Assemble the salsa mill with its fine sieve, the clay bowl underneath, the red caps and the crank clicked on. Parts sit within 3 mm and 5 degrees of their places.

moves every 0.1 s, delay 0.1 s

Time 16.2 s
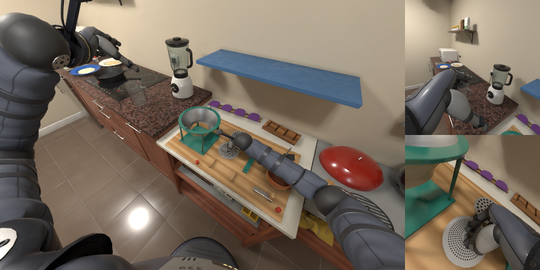C547 R541648366481598508539500592015t514524625i524551625m507558626r490540566l478539560e596601280 L445532363540563566562534430096t515512623i521394624m504394625r487393622l472396602e385567295

Rt501507499i499499500m499497498
Rt501513498i498497499m499495497r500500498l501500498
R500501500t502518495i498494497m499494496r500500497
Rt501516496i498492497r500500497l501500497
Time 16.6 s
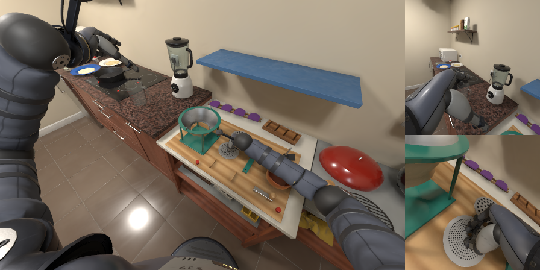C547 R541648366481598508539500592011t515527625i524551626m506554625r490540566l479539560e596601280 L445532363540563566562534430096t515512623i521394624m504394625r487393622l472396602e385567295

Rt501511497i498493497m500496498r500500497
Rm500497499r500500497l501500497
Rr500500497
Rr500500497l500500498
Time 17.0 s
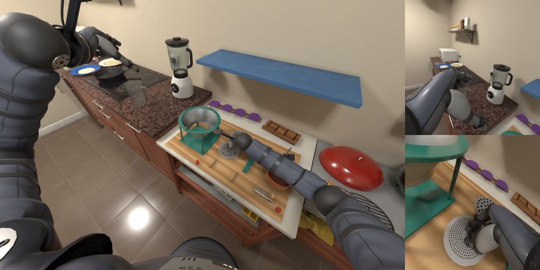C547 R541648366481598508539500592010t515528624i523551625m506554624r490540562l479539556e596601280 L445532363540563566562534430096t515512623i521394624m504394625r487393622l472396602e385567295

R500496500r500500497l500500498
R500490500
R501481499r500501498l500501498e506491504
R501472497
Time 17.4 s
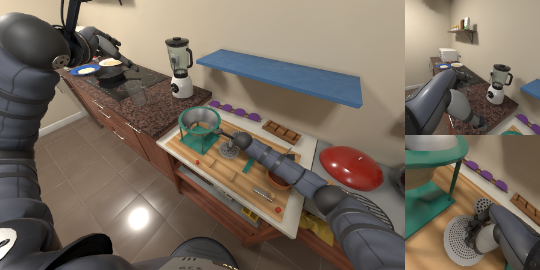C547 R540647366481598508539500592009t514528624i523551625m506554625r490540559l479539553e596601280 L445532363540563566562534430096t515512623i521394624m504394625r487393622l472396602e385567295

R501463494500499500500t502511497i498492497r499501498
R502455489500498500500t502513497m500495498r499501499l500501499
R502449487500498500500t502514496i498491496
R500446488500498500500t502515496i498490496m500494497r500502499l500501499e510478508
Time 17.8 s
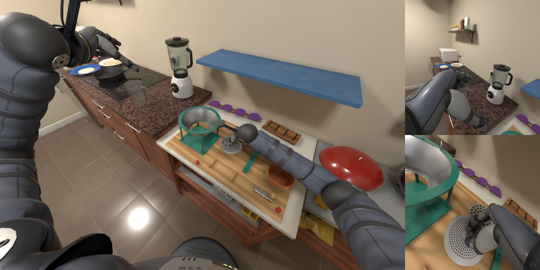C547 R541632363481598508538500593009t514529624i523551625m506554625r490541557l479541552e601596282 L445532363540563566562534430096t515512623i521394624m504394625r487393622l472396602e385566295

R498446491499498500500
R494446495499498500500t503515496
R488447500500498500500
R483448505500498500500
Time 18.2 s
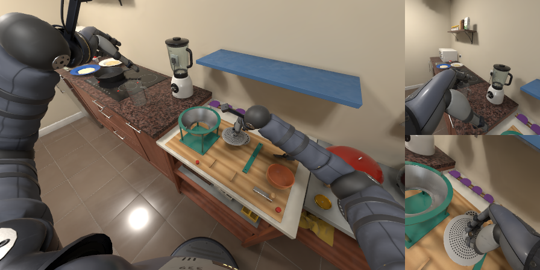C547 R540609359481598507535500594008t513529624i524550625m506554625r490543556l478542551e603587286 L445532363540563566562534430096t515512623i521394624m504394625r487393622l472396602e385567295

R477455512500498500500e478473525
R469463520500498500500e470474526
R463476527500498500500e463478525
R460492531500498500500t505515496e459484521
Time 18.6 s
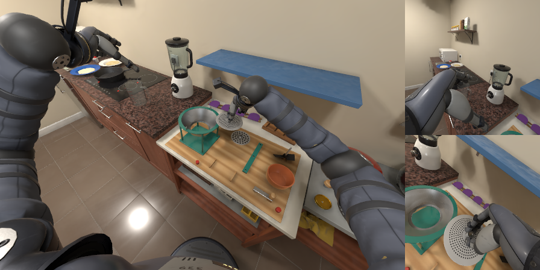C547 R531590364481598507532500595008t513529624i524550625m506554625r490543556l478542551e593576297 L445532363540563566562535430096t515512623i521394624m504394625r487393622l472396602e385567295

R460508531500498500500
R462520530500498500500
R466532526501498500500
R470539522501498500500
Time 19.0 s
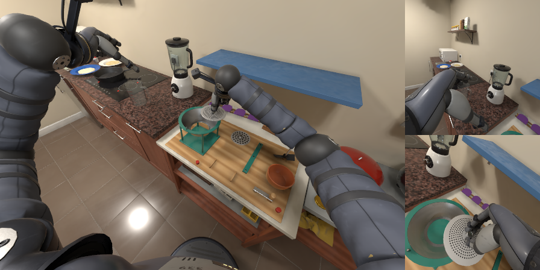C547 R514591377481598505529501596008t514529624i524550625m506554625r490543556l478542551e576572304 L445533363540563566562534430096t515512623i521394624m504394625r487393622l472396602e385567295

R475544517501498500500e474511501
R480544513501498500500e483504501
R486539508e491499501
R491529504501499501500e496497501
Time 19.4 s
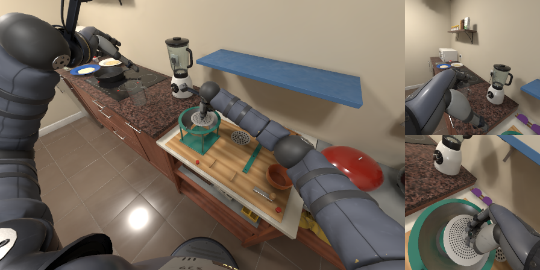C547 R503608385481598505526500597008t514529624i524550625m506554625r490543556l478542551e565575304 L445532363540563566562534430096t515512623i521394624m504394625r487393622l472396602e385567295

R496518502i496490495m500495498e499497501
R499508501
hold
R500500499
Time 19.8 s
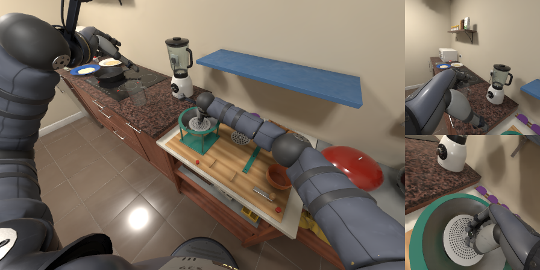C547 R500617386481598505525500597009t514529624i523551625m506554625r490543556l478542551e563573305 L445532363540563566562534430096t515512623i521394624m504394625r487393622l472396602e385567295

hold
R500502500500500498500
R499507501500500495500
R497509501500500494500e489493502
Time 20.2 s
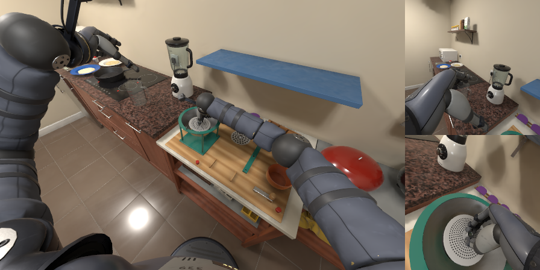C547 R500617386482598505525499597009t514529624i523551625m506554625r490543556l478542551e563574305 L445532363540563566562534430096t515512623i521394624m504394625r487393622l472396602e385567295

R497508501500500494500e490492502
R499505501e494493502
R500505500e498496501
R502505500e500497501
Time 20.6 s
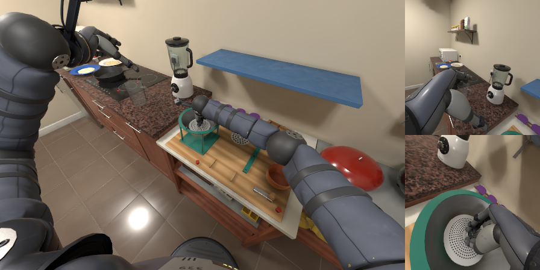C547 R499621387489599505525498597009t514529624i523551625m506554625r490543556l478542551e559571306 L445532363540563566562534430096t515512623i521394624m504394625r487393622l472396602e385567295

R501506500e500497501
R501506500e500498501
R501506499
R501505499
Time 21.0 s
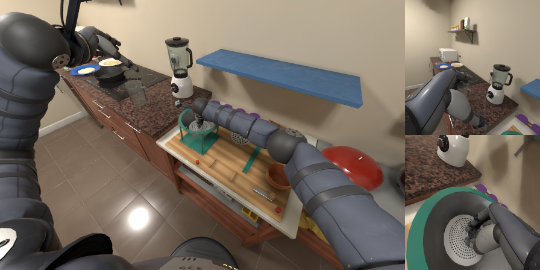C547 R499623387489599505525498597009t514529624i523551625m506554625r490543556l478542551e559570306 L444532363540563566562534430096t515512623i521394624m504394625r487393622l472396602e385566295

hold
hold
Rt503511497i499491496m499497498
Rt501504499i500497499m500499499
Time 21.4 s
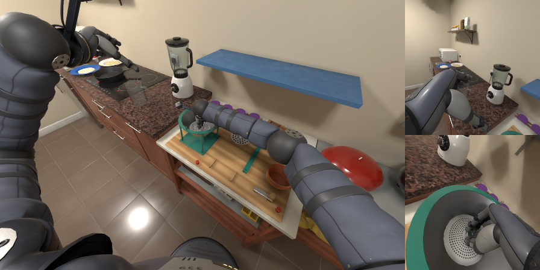C547 R499625387489599505525497597009t514529624i523551625m506554625r490543556l478542551e559570306 L445532363540563566562534430096t515512623i521394624m504394625r487393622l472396602e385567295

Rt500499500i499501500m500501500
Rt500498500i499502500m500502500
Rt500496500i500503500m500503500
Rt500496500i500503500m500504500
Rt500492500i501516499m500514500r500499502l500498504
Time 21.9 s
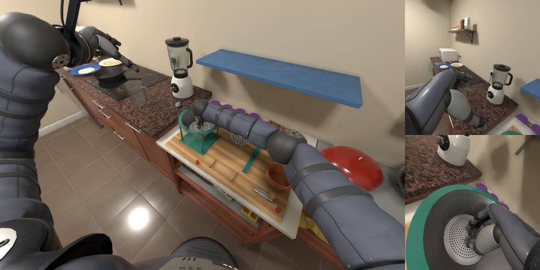C547 R499625387489599505525498597014t514526624i524554625m506556625r490543556l478542551e559571306 L445532363540563566562534430096t515512623i521394624m504394625r487393622l472396602e385567295

Rt501497500i500515500m500512500r500498506l500499503
Rt501501500i500510500r500499504l501498505
Rl501500503
R501498500r500500502l500500503
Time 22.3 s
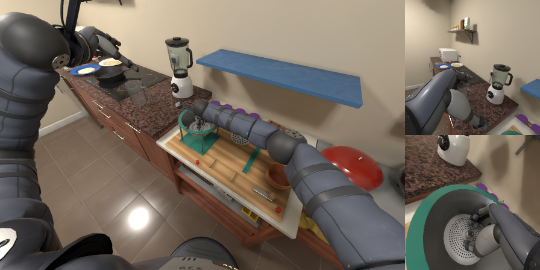C547 R499625387489599505525498597032t514522624i524569625m506569625r490541561l478540555e559571306 L445532363540563566562534430096t515512623i521394624m504394625r487393622l472396602e385567295

R501491500l500500502
R502481499r500500502
R505472496502500499500r500500502l500500501
R509467492503500498500r500500502l500500501
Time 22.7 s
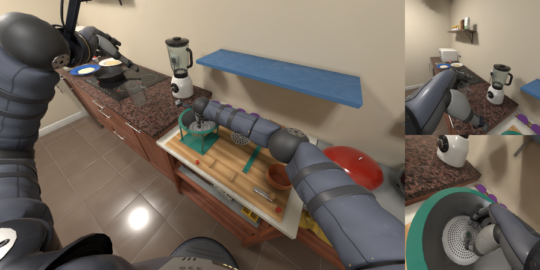C547 R500621387489599505525498597031t515524624i524569625m506570625r490541563l478540558e560569306 L445532363540563566562534430096t515512623i521394624m504394625r487393622l472396602e385567295

R519465485505500497500r500500502
R528469478506500497500l501500501e544486496
R535477471507500497500r500499501e550490492
R539485467508500497500r500499501l501499501e551493488
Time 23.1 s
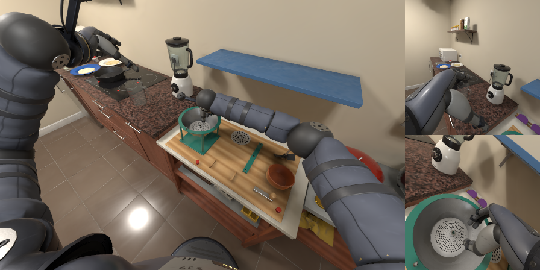C547 R507607381493599513525489596031t515524624i524569625m506570625r490541565l478540559e573563306 L445532363540563566562534430096t515512623i521394624m504394625r487393622l472396602e385567295

R539494464508500496500
R539500464507501496500
R538506463507501496500
R538509463507500496500
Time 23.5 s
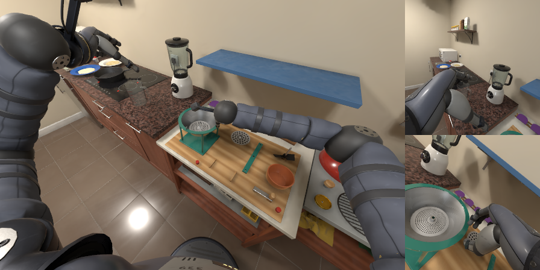C547 R524603367498597525525476594031t515524624i524569625m506570625r490540566l479539560e594562300 L445532363540563566562534430096t515512623i521394624m504394625r487393622l472396602e385567295

R538512463507500496500e539506474
R538514463507500497500e536505472
R536515463507500497500e534507470
R535517464507500496500e532509468
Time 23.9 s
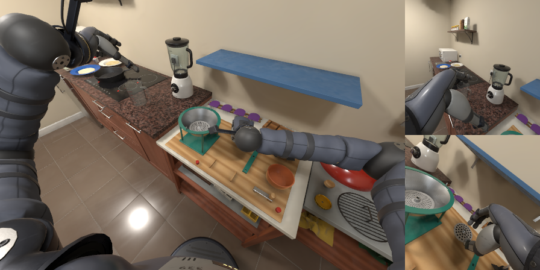C547 R540607352503593536523464591031t515524624i524569625m506570625r490540566l479539560e611565288 L445532363540563566562534430096t515512623i521394624m504394625r487393622l472396602e385567295

R535518464507500496500e530510465
R535518464507501496500e530510462
R535518464508501497500e528509459
R534519464508500497500e525507457
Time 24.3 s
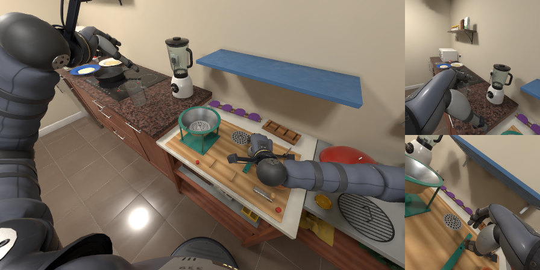C547 R555614337508588546521453586031t515524624i524569625m506570625r490540566l479539560e624569273 L445532363540563566562534430096t515512623i521394624m504394625r487393622l472396602e385567295

R533520463508500496500e522507456
R533520464507500496500e520504454
R533519464505500497500e518499452
R532518464504500499500e515493454
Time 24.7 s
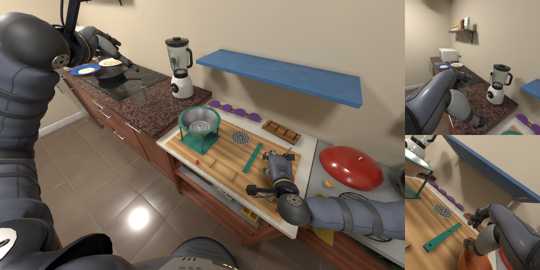C547 R570622322512582556519443580031t515524624i524569625m506570625r490540566l479539560e634572254 L444532363540563566562534430096t515512623i521394624m504394625r487393622l472396602e385567295

R530517466
R526515470
R520512476
R514508483
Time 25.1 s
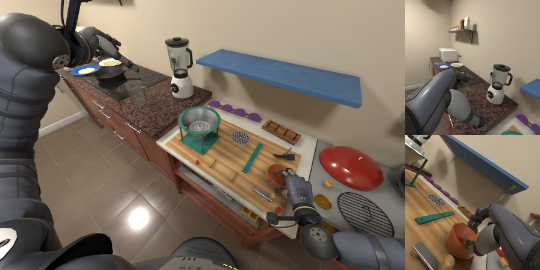C547 R583629307513580559518440578031t515524624i524569625m506570625r490540566l479539560e639568236 L445532363540563566562534430096t515512623i521394624m504394625r487393622l472396602e385567295

R507504492
R502501498
hold
hold
R501507504500501499500
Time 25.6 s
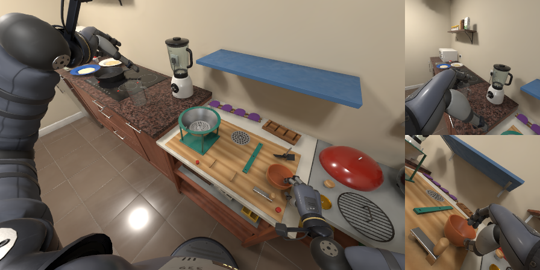C547 R587631302513580559518440578031t515524624i524569625m506570625r490540566l479539560e640566230 L445532363540563566562534430096t515512623i521394624m504394625r487393622l472396602e385567295

R502515508
R502520509
R502520509
R502518507
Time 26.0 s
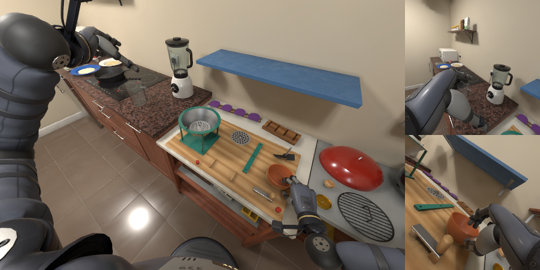C547 R587637305514580559518440578031t515524624i524569625m506570625r490540566l479539560e640569234 L445532363540563566562534430096t515512623i521394624m504394625r487393622l472396602e385567295

R501514504
R500507501
R500502501
hold
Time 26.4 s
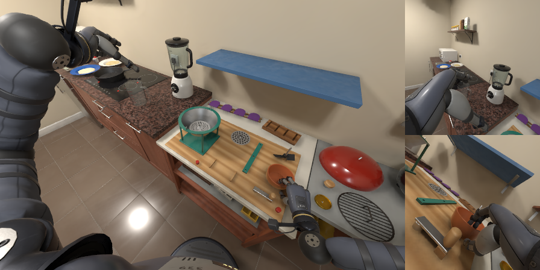C547 R588643307514580559518440578031t515524624i524569625m506570625r490540566l479539560e638573237 L445532363540563566562534430096t515512623i521394624m504394625r487393622l472396602e385567295

R500500500
Rt500504500i500496500m500496500
Ri500495500
Rt500504500i500495500m500496500
Rt500504500i500495500m500495500
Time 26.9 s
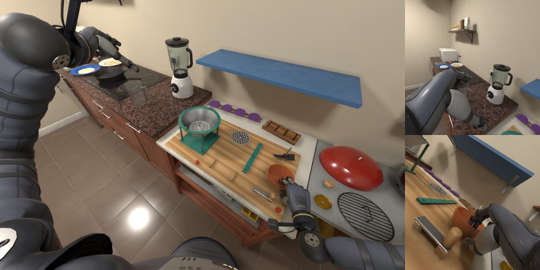C547 R588643307514580559518440578025t515527624i524566625m506567625r490540566l479539560e638573237 L445532363540563566562534430096t515512623i521394624m504394625r487393622l472396602e385567295

Ri500495500
Rt500503500i500495500m500495500
Rt500503500i500495500m500495500
Rt500504500i500495500m500495500
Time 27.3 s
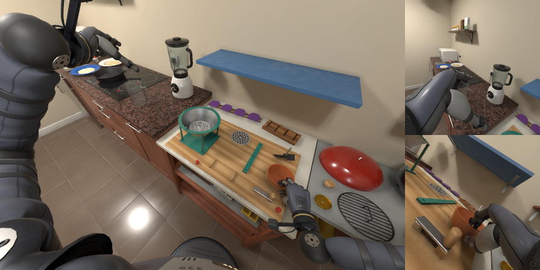C547 R588643307514580559518440578015t515531624i524560626m506561625r490540566l479539560e638573237 L445532363540563566562534430096t515512623i521394624m504394625r487393622l472396602e385567295

Rt500504500i500494500m500495500
Rt500504500i500494500m500495500
Rt500504500i500500499m500495500
Rt500501500i499497499m500499500
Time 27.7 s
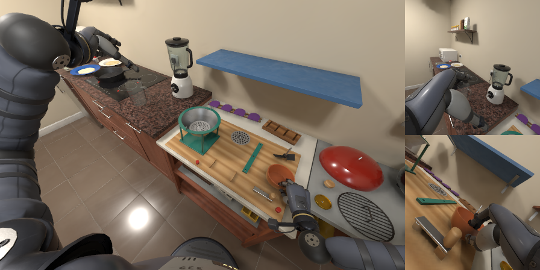C547 R588643307514580559518440578005t515535624i524555626m506555625r490540566l479539560e638573237 L445532363540563566562534430096t515512623i521394624m504394625r487393622l472396602e385567295

Rt501507498i498494498m500498498r500500499l500501499
Rt501512495i498490497m499494496r500500497l500500497
Rt502516494i498490496m499492496
Rr500500497l501500497
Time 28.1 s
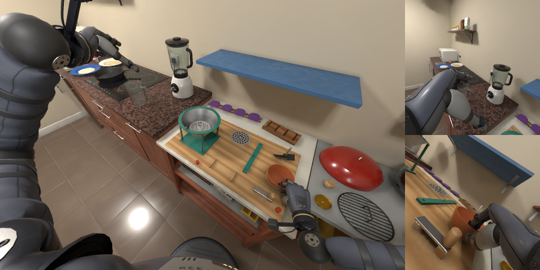C547 R588643307514580559518440578002t515536624i524553626m506554625r490540565l479539559e638573237 L445532363540563566562534430096t515512623i521394624m504394625r487393622l472396602e385567295

Rt502516494i498492497r500500497
Rr500500497l501501497
Rr500500497
hold
